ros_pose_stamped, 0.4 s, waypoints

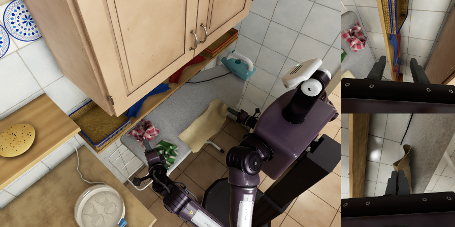R 400 -209 928, 99 9 -9, -5 -34 -94, 3. L 399 419 1243, 91 -33 -26, 24 -9 97, 51. Base. Camera -28 653 2140, 44 -38 -81, -67 -74 -2
right_pose: {position: {x: 0.4001, y: -0.2087, z: 0.9276}, orientation: {x: -0.621, y: 0.397, z: -0.534, w: 0.414}}
right_gripper: {position: 0.0025}
left_pose: {position: {x: 0.3991, y: 0.4194, z: 1.2430}, orientation: {x: 0.649, y: 0.456, z: 0.349, w: 0.499}}
left_gripper: {position: 0.0505}
base: {forward: 0.0000, left: 0.0000, turn_left: 0.000}

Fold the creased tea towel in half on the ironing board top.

right_pose: {position: {x: 0.3988, y: -0.1968, z: 0.9378}, orientation: {x: -0.652, y: 0.341, z: -0.571, w: 0.364}}
right_gripper: {position: 0.0000}
left_pose: {position: {x: 0.3986, y: 0.4196, z: 1.2430}, orientation: {x: 0.648, y: 0.460, z: 0.346, w: 0.499}}
base: {forward: -0.0001, left: 0.0001, turn_left: 0.000}
